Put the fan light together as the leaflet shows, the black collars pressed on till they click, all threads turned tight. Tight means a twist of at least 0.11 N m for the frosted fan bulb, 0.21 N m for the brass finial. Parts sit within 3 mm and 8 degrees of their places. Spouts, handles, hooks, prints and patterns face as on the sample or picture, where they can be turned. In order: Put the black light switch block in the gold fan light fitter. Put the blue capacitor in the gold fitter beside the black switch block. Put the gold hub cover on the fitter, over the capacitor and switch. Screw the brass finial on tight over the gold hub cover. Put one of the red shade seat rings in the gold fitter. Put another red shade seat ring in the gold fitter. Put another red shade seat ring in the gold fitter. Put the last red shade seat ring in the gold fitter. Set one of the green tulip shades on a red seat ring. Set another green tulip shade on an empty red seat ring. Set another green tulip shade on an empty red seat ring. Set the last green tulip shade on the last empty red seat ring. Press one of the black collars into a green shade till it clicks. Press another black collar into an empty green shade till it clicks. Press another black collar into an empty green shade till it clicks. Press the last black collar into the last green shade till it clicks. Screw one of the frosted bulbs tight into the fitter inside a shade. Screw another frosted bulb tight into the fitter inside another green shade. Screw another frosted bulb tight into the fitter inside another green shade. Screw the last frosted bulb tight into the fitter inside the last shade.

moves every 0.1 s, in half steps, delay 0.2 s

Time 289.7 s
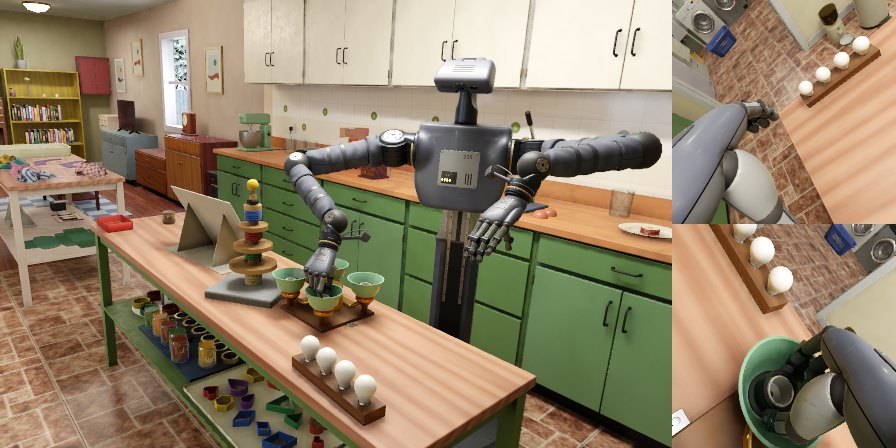C514 R496640578500600500462500408025t514519624i515572625m507545562r490542556l478541551e469561666 L592585522500600500581500558096t515522617i521384618m504383619r488383616l472388597e689527558

R500510500t507550477i508453476m500500501
R500516500t507551476i508453475m500500499r500501499
R498520500t507550477i508452475l500500499
R498526498t507548477
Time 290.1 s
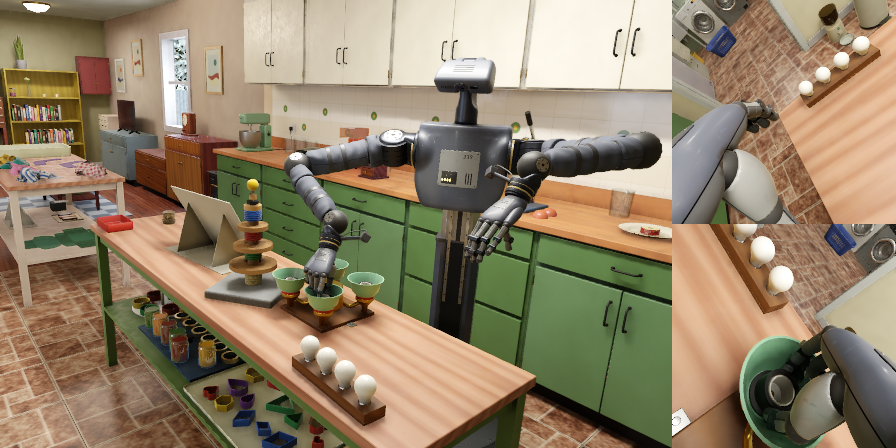C514 R496640578500600500462500408023t514521624i515572625m507545564r490542557l478542552e469561666 L592585522500600500581500558096t515522617i521384618m504383619r488383616l472388597e689527558

R498530498
R496534498
hold
hold
